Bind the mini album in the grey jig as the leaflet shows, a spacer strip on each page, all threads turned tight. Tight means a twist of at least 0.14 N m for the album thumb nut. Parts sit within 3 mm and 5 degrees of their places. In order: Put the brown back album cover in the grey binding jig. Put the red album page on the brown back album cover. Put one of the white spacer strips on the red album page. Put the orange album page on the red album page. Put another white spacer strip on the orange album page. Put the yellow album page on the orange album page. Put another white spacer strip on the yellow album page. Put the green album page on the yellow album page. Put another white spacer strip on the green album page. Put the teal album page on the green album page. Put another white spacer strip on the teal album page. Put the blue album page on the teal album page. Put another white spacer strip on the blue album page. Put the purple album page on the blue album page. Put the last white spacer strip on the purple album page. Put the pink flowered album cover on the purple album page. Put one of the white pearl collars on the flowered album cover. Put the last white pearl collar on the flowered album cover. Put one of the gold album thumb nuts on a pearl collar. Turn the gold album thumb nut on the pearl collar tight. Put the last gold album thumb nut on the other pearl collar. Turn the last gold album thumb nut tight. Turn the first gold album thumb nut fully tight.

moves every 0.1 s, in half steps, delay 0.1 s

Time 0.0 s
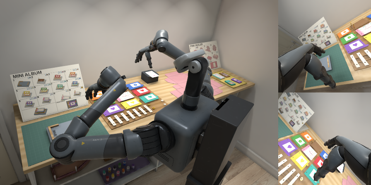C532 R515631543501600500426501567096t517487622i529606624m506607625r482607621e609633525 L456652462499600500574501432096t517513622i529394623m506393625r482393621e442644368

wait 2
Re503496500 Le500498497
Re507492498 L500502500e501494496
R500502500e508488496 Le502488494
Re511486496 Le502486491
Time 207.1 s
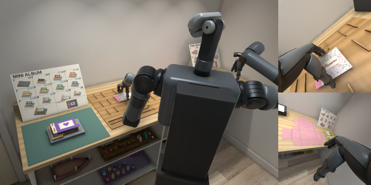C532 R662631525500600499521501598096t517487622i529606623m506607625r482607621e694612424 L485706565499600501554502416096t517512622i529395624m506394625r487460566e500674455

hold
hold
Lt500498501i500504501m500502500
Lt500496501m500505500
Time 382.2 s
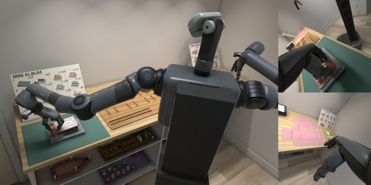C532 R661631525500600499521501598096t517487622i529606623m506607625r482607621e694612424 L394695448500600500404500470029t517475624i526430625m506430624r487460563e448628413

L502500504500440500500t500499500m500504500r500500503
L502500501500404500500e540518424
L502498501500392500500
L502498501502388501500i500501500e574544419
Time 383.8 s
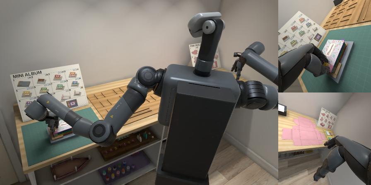C532 R662631525500600499521501598096t517487622i529606623m506607625r482607621e694612424 L395696450500600500498500400012t517470623i524442625m506441624r487460564e472643390

L500500500500560500500t502477492i499515495m500511495r500500497
L498502499498596499500t502476492r500500497
L498502499498608499500i499515494r500500497
L498500499500610500500t499477492i499515494r500500497
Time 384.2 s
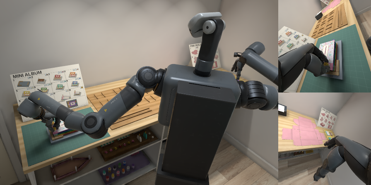C532 R661631525500600499521501598096t517487622i529606623m506607625r482607621e694612424 L395696449500600500441500419009t520469624i525441626m506444624r487460560e458637401

L499500497500610500500t498480493m500506497r500499497
L500498496500594500500t495478491i499518493m500505497e454456563
L502498497498552499500m500503498r500499499
Lt493478492m500504498r500499499
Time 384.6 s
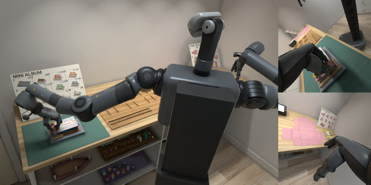C532 R662631526500600499522501598096t517487622i529606623m506607625r482607621e694612424 L394695449500600500405500468009t522468623i525440626m506446623r487459557e449630412

Lr500498499
hold
hold
L500500500502502501500
hold
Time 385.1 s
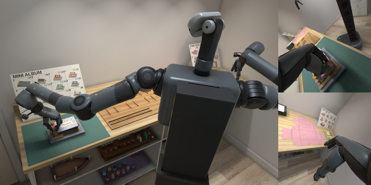C532 R661631526500600499521501598096t517487622i529606623m506607625r482607621e694612424 L394695449501600500405500470009t520468624i525440626m506445623r486457556e449629413

Lt494478492
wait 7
Lt494478491m500505498
hold
hold
hold
hold
hold
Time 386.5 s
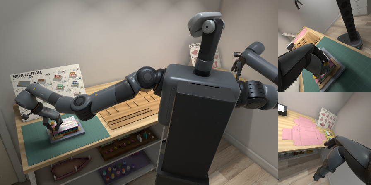C532 R661631525500600499521501598096t517487622i529606623m506607625r482607621e694612424 L394695449500600500405500470010t518468623i525440626m506444624r486457556e449629413

hold
hold
hold
Lt493478492
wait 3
Lt505481494i498519492
L499498497t507482494
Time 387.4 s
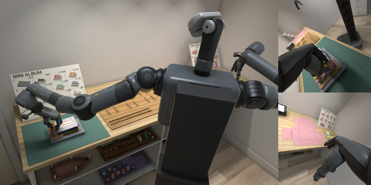C532 R662631526500600499521501598096t517487622i529606623m506607625r482607621e694612424 L394695449500600500405500470006t508466622i525441626m506445623r486457556e449629413

hold
Lt508481494i498519492m500503499
hold
hold
Lt508480493i498520492
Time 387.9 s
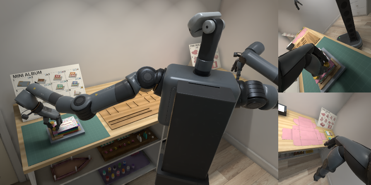C532 R662631526500600499521501598096t517487622i529606623m506607625r482607621e694612424 L394695449500600500404501471007t510467622i525441626m506446623r486457556e449629413

hold
Lt509480493
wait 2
Lt509481493i498519492
Lt505491498i499510497m500501500
Lt499500500i500500501m500499500
Lt500501500i500499500
Lt500501500i500499500m500498500
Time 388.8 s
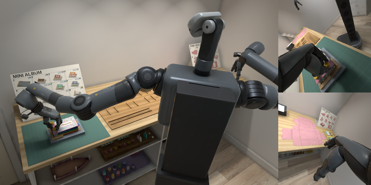C532 R662631526500600499521501598096t517487622i529606623m506607625r482607621e694612424 L394695449500600500404500471010t510468623i525439627m506445624r486457556e449629413

Lt501502500i500498499m500498500
Lt500503500i500497499m500496500
Lt503507500i501492498m500488500r500502504
Lt504505500i501494498m500487500r500503506
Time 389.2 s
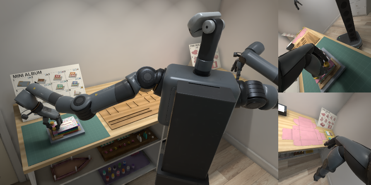C532 R661631526500600499521501598096t517487622i529606623m506607625r482607621e694612424 L394695449500600500404500471015t511471623i525436626m506442624r486457556e449629413

Lt505502500i500497499m500489500r500502508
Lt503500501m500498501
L501500503500470500500i500501501m500502501r500500504
L502502504500426500500i500501500
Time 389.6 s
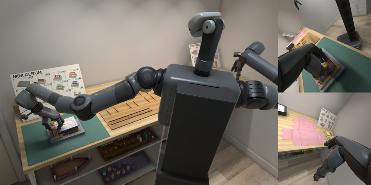C532 R661631525500600499521501598096t517487622i529606623m506607625r482607621e694612424 L394695449500600500405500468027t516474623i525431624m506430624r487460565e449629413

L502500501500400500500i500501500e545522420
L503498499500390500500r500500501
L502498501500388500500t501500500e577540418
L502500501502388501500e591554434
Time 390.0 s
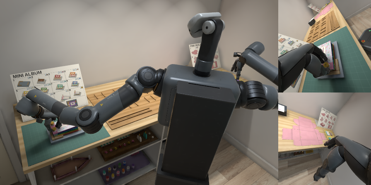C532 R661631525500600499521501598096t517487622i529606623m506607625r482607621e694612424 L395696449500600499452499412025t516474624i525432625m506433625r487460566e458634399

L501500503502388501500
L501500503500388500500
L499500502500388500500
L501500503501390503500
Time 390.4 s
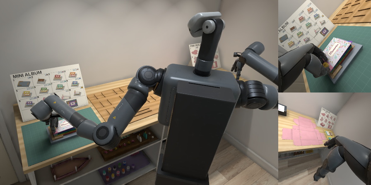C532 R661631525500600499521501598096t517487622i529606623m506607625r482607621e694612424 L395696450501600498533498406025t517474624i525432625m506433625r487460567e476643386

L500500504502390504500
L500498504502388504500e557580548
L500500504501388503500
L501500503500388500500
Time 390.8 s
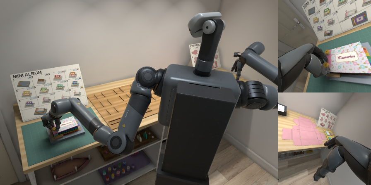C532 R662631525500600499521501598096t517487622i529606623m506607625r482607621e694612424 L395695451501600500592500461025t517474624i525432625m506433625r487460567e490655389

L499500502500388500500
L500500500497388501500m500499500
L501496503497416501500t500504500i500496500m500496500
L501494503497462501500
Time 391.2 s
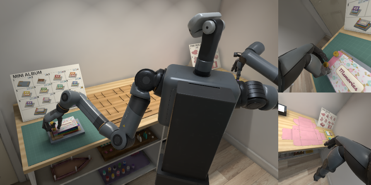C532 R662631525500600499521501598096t517487622i529606623m506607625r482607621e694612424 L395695452500600501592499539026t517474624i525432625m506432625r487460567e491668409

L500490500497486501500m500497500
L501482498500490500500
L500476500500482500500
L501472503500472500500
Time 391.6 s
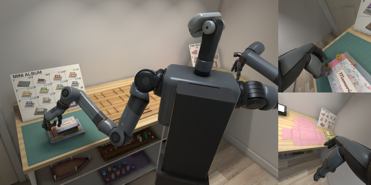C532 R662631525500600499521501598096t517487622i529606623m506607625r482607621e694612424 L395692451500600500585500552033t517478624i526429625m506429625r487460567e488669415

L496472510500466500500
L488480519501464498500
L482488524498464499500
L481496526498466499500
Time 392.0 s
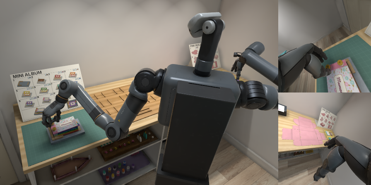C532 R662631526500600499521501598096t517487622i529606623m506607625r482607621e694612424 L393686454500600501569500572033t517478624i526429625m506429625r487460567e483669424

L482500529500466500500
L482502529500466500500
L482504529500464500500
L483510527500464500500
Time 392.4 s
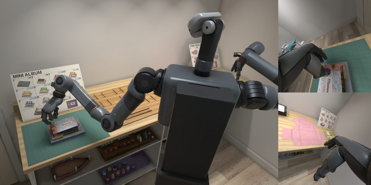C532 R662631525500600499521501598096t517487622i529606623m506607625r482607621e694612424 L389686460500600500548500588033t517478624i526428625m506428625r487460567e475667436

L488518519500466500500e479480541
L495526508500468500500e486486529
L499526502500478500500
L500522500500490500500
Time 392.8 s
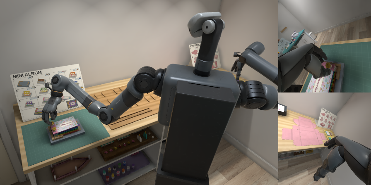C532 R661631525500600499521501598096t517487622i529606623m506607625r482607621e694612424 L387691463500600500524500597033t517478624i526428625m506429625r487460567e470663446

L500512500
L500508500t500498500m500501500
Lt500493500i500505500m500505500
Lt500494500
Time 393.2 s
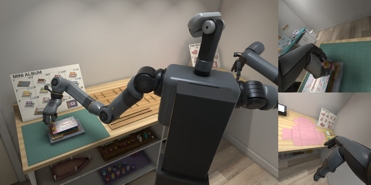C532 R662631525500600499521501598096t517487622i529606623m506607625r482607621e694612424 L387693463500600500522500598032t517477624i526429625m506429625r487460567e471663447

Lt500495500i500505500m500505500
Lt500495500i500505500m500505500
Li500505500m500505500
Lt500495500i500505500m500506500
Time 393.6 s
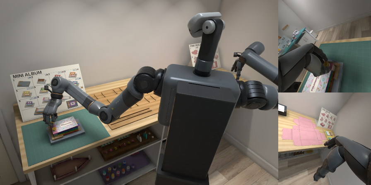C532 R661631525500600499521501598096t517487622i529606623m506607625r482607621e694612424 L387693463500600500522500597018t517470624i525435625m506436625r487460567e471663447

Lt500495500i500501500m500506500
Lt500499500i500501500m500501500
Lt501491497i500505498m500504497r500500499
Lt502484494i499509497m500507496r500500497
Lt501486495
Lt501488496i499507498r500500497
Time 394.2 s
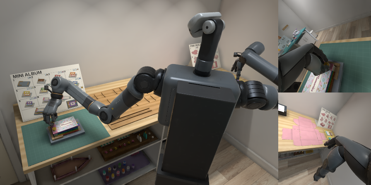C532 R661631525500600499521501598096t517487622i529606623m506607625r482607621e694612424 L387693463500600500522500597010t517466623i525438624m506439624r487460566e471663447

Lt501495498i500504499m500504498r500500497
Lt501497499i500503499m500503499r500500497
L500502500r500499498
L500502500500530500500r500499500
